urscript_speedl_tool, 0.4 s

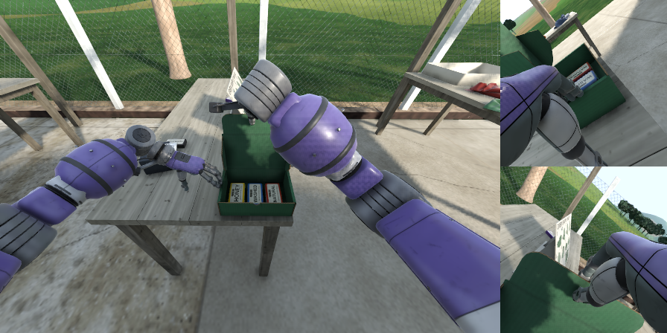R 6 227 449, 0 91 42, 1 -42 91, 2, tips 15 38 125, 21 54 126, 4 55 126, -13 56 122. L -162 431 365, 20 98 0, -98 20 2, 96, tips 15 12 123, 21 -105 125, 4 -107 125, -12 -106 122. Base. Head 0 43. Camera 1290, 0 68 73, 100 0 0

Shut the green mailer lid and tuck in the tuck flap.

speedl(in_tool([0.000, 0.000, 0.000, 0.00, 0.00, 0.00]), a=5) # right
rq_move(255) # right
set_thumb([0.010, 0.073, -0.039]) # right
set_index([-0.004, -0.033, -0.020]) # right
set_middle([0.002, -0.012, -0.009]) # right
set_ring([0.001, -0.008, -0.003]) # right
speedl(in_tool([0.000, 0.000, 0.000, 0.00, 0.00, 0.00]), a=5) # left
rq_move(21) # left
set_thumb([0.000, 0.000, 0.000]) # left
set_index([0.000, 0.000, 0.000]) # left
set_middle([0.000, 0.000, 0.000]) # left
set_ring([0.000, 0.000, 0.000]) # left
set_base([0.000, 0.000, 0.000])
set_head([0.00, 0.00])
